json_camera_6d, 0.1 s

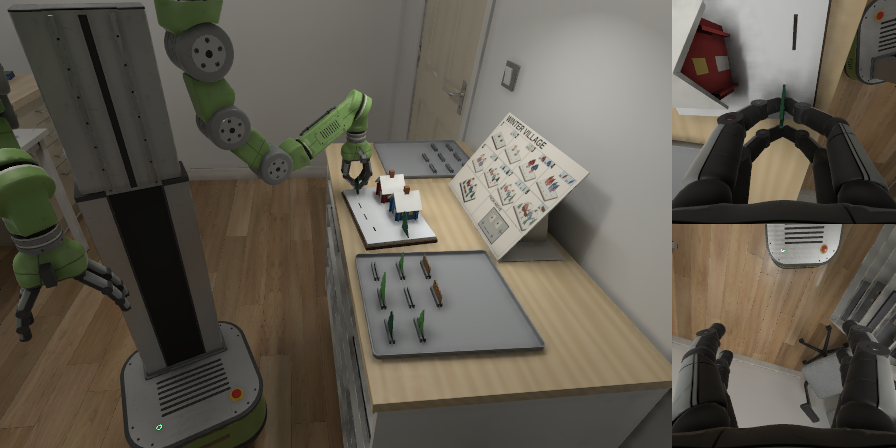R -447 151 673, -3 82 57, 89 -24 40, 126, tips 18 -74 147, 18 74 147, -18 74 147, -18 -74 147. L 65 -135 1274, 2 82 58, -98 14 -15, 0, tips 19 5 145, 18 -7 146, -18 -6 145, -18 4 146. Base. Camera 1524, 3 -82 -57
{"right": {"position": [-0.447, 0.151, 0.673], "rotation": [-0.464, -0.515, 0.721, 0.885, -0.243, 0.396], "gripper": 0.126, "thumb": [0.018, -0.074, 0.147], "index": [0.018, 0.074, 0.147], "middle": [-0.018, 0.074, 0.147], "ring": [-0.018, -0.074, 0.147]}, "left": {"position": [0.065, -0.135, 1.274], "rotation": [0.204, 0.561, -0.802, -0.979, 0.136, -0.154], "gripper": 0.000, "thumb": [0.019, 0.005, 0.145], "index": [0.018, -0.007, 0.146], "middle": [-0.018, -0.006, 0.145], "ring": [-0.018, 0.004, 0.146]}, "base": [0.000, 0.000, 0.000]}

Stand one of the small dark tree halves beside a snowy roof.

{"right": {"position": [-0.447, 0.150, 0.672], "rotation": [-0.464, -0.514, 0.721, 0.885, -0.244, 0.396], "gripper": 0.126, "thumb": [0.018, -0.074, 0.147], "index": [0.018, 0.074, 0.147], "middle": [-0.018, 0.074, 0.147], "ring": [-0.018, -0.074, 0.147]}, "left": {"position": [0.066, -0.129, 1.278], "rotation": [0.204, 0.557, -0.805, -0.979, 0.133, -0.156], "gripper": 0.000, "thumb": [0.019, -0.018, 0.131], "index": [0.018, 0.025, 0.124], "middle": [-0.018, 0.027, 0.123], "ring": [-0.018, -0.030, 0.122]}, "base": [0.000, 0.000, 0.000]}
